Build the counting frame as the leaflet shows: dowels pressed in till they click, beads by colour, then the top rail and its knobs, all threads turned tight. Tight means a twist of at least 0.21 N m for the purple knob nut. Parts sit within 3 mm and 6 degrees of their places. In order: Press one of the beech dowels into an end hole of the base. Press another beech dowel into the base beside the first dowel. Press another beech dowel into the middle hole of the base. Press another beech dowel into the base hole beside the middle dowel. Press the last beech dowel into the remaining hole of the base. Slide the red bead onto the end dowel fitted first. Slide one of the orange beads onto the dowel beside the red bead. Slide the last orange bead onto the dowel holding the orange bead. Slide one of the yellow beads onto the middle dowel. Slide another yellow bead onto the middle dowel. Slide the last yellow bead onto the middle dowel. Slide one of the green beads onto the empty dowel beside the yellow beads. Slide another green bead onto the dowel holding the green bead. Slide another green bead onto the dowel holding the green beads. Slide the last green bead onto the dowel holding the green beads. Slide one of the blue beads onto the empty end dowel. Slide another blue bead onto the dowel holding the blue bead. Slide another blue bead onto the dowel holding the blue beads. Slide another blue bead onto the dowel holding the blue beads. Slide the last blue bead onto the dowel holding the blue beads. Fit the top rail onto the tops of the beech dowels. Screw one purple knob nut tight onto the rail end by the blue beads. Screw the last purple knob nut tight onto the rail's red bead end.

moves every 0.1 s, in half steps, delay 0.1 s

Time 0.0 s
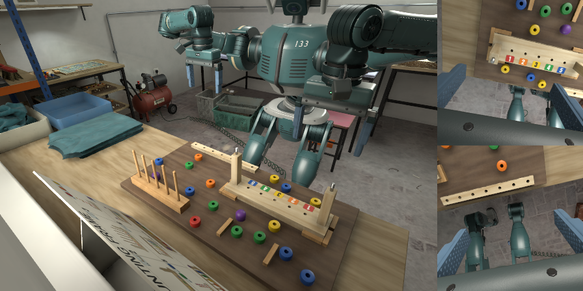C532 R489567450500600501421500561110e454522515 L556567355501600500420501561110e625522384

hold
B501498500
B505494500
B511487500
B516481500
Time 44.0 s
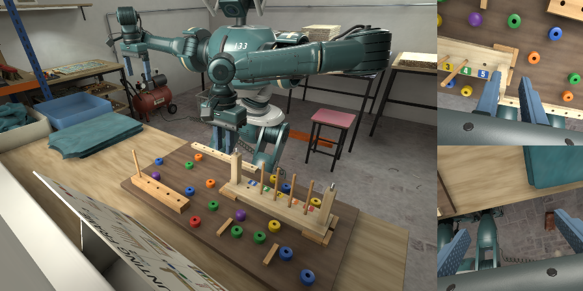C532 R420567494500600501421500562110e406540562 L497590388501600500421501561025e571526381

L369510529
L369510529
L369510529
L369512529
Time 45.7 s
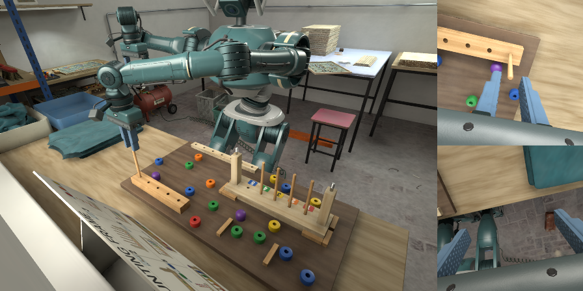C532 R420567494501600501421500562110e406539562 L435597401500600499421501561025e510536402

L500546500
L500544500
L500538500
L500522500
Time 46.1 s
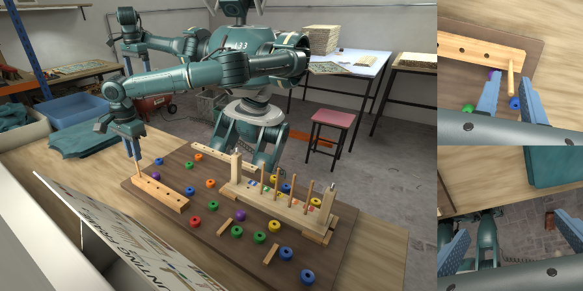C532 R420567494501600501421500562110e406539562 L435605401500600499421501561025e509540402

hold
hold
L500500500500500500475
hold
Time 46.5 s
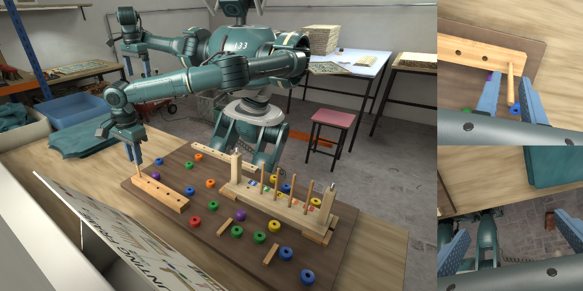C532 R420567494501600501421500562110e406539562 L435608401500600499421501561024e509541402

hold
hold
hold
hold
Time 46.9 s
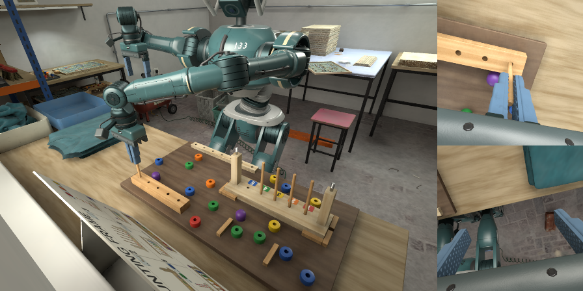C532 R420567494501600501421500562110e406539562 L435608401500600499421501561007e509541402

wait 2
L500478500
L500456500
L508430498
L518418498
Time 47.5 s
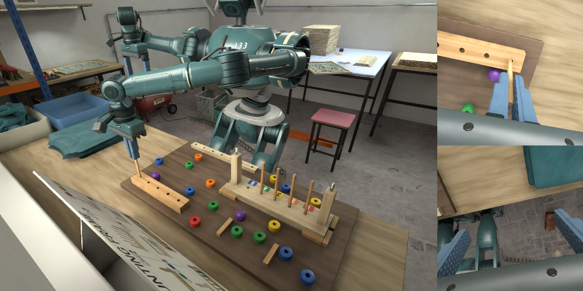C532 R420567494501600501421500562110e406539562 L436600401500600499421501561007e510537401

L542426494
L567444489
L595458482e591456446
L614468479e609462443
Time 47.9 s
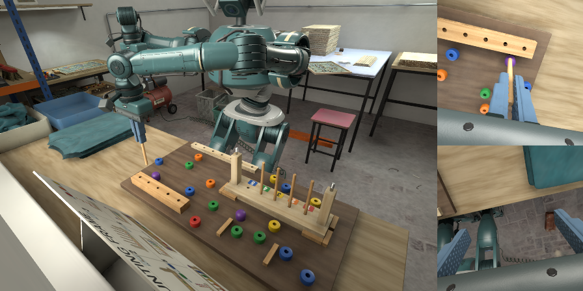C532 R420567494501600501421500562110e406539562 L449587399500600499421501561007e524527393

L627472478e619468449
L628472478
L628474478
L627474478
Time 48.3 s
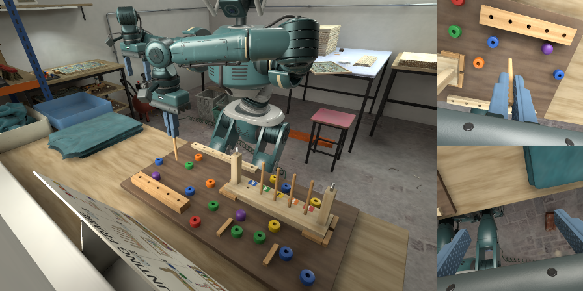C532 R420567494501600501421500562110e406540562 L475581394500600499421500561007e550522384

L627474478
L627474478e628500499
L627474478e626504509
L623476479e622514517
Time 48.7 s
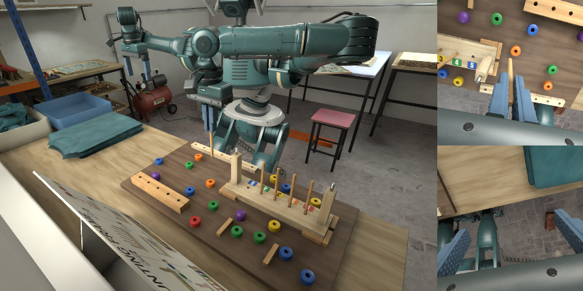C532 R420567494501600501421500562110e406539562 L502575390499600499421500561007e577522383

L605488482e602520519
L583506485
L555542488
L533578492
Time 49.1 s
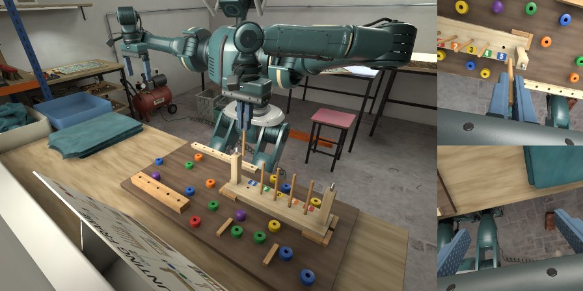C532 R420567494501600501421500562110e406540562 L520577387500600500421500561007e595528387

L516602496
L504606499
L500586500
L500558500e497512497
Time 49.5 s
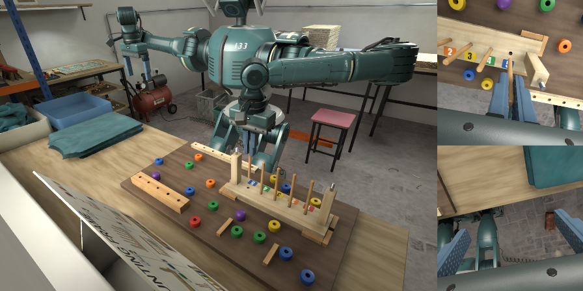C532 R420567494501600501421500562110e406539562 L522596387501600500421501561007e597534386

L500526500
L498508500
hold
hold
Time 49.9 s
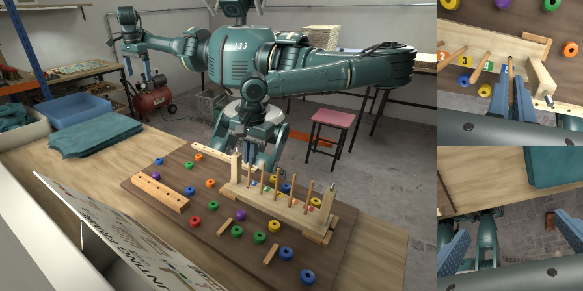C532 R420567494501600501421500562110e406539562 L522601387501600500421501561007e596536386

L500504500
L500510498
L500512498
L498510499
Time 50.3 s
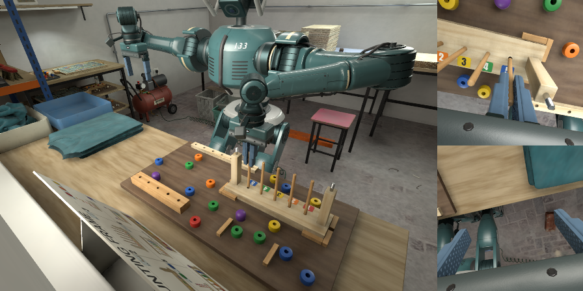C532 R420567494501600501421500562110e406539562 L522603387501600500421501561007e596536385

L500510500
L500510500
hold
hold
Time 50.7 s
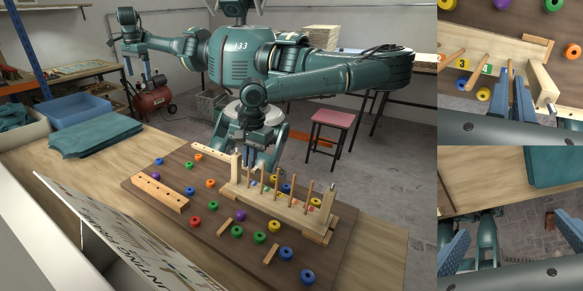C532 R420567494501600501421500562110e406539562 L522604387501600500421501561007e596537385

L500510500
L500516500
L500522500
L502526501
L502526501
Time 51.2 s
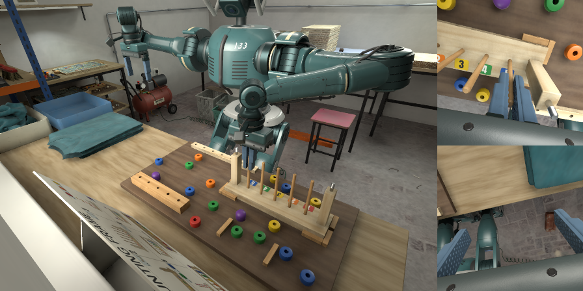C532 R420567494501600501421500562110e406539562 L522606387501600500421501561007e595537385

L502534501500500502500
L502538501
L505542503
L505536503
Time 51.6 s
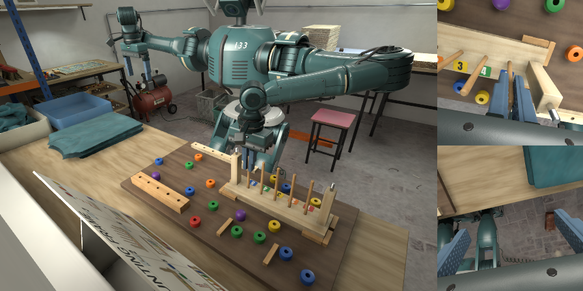C532 R420567494501600501421500562110e406539562 L522607387500600498421501561007e596538385

L505534503
hold
hold
hold
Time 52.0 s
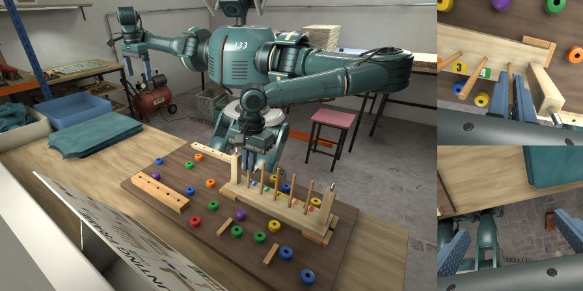C532 R420567495501600501421500562110e406539562 L522608387499600498421501561007e596538385

L502518501
L502506501504500499515
L502502501
hold
hold
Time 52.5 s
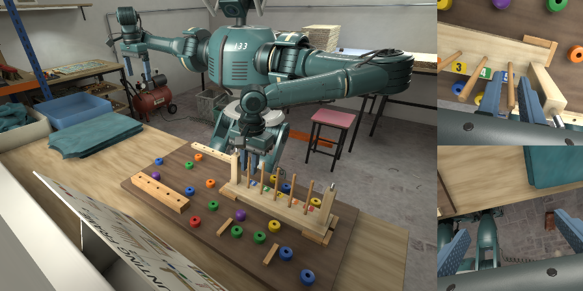C532 R420567494501600501421500562110e406540562 L522608387500600499421500561022e596539385

hold
hold
L500478500500500500524
L500454500
L498428499e501472506
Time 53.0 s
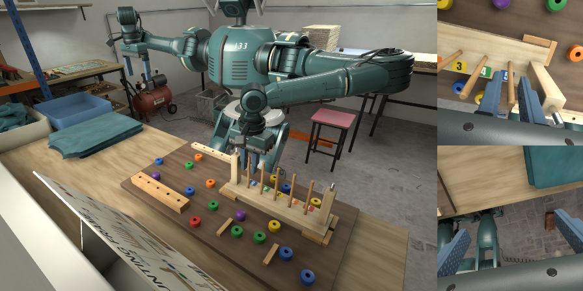C532 R420567494501600501421500562110e406539562 L522606387500600500421500561023e596538385

L495416495500498498500
L484434487500494498500
L472468478500488500500
L454512466500482500500
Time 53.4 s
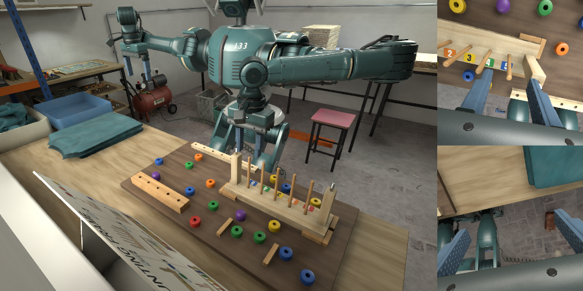C532 R420567494501600501421500562110e406539562 L520590385500600499419501558046e594532385

L439546456500476500500
L429568448500472500500
L424574443500470502500e414516479
L423576441500470502500
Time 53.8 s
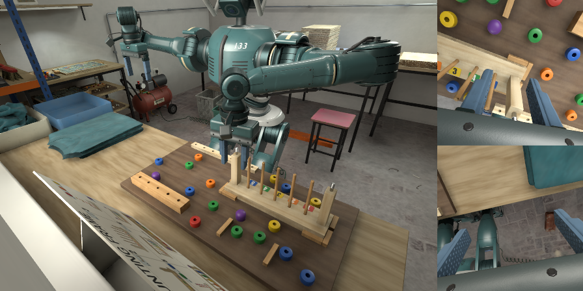C532 R420567494500600501421500562110e406540562 L507600375501600500410501543046e578534380

L423576441498470500500
L424576443498470500500
L429570448498472500500
L446552460499478502500
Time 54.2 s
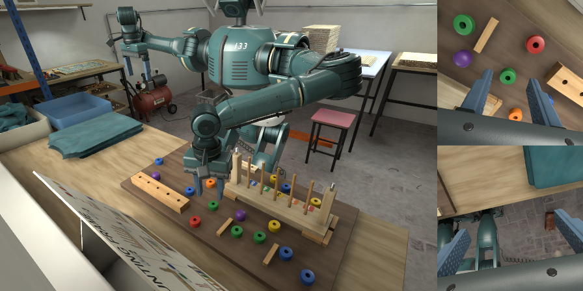C532 R420567494500600501421500562110e406540562 L491616363501600500402501522046e559542378

L464534472499486502500
L482518484
L493508496500498500500
hold
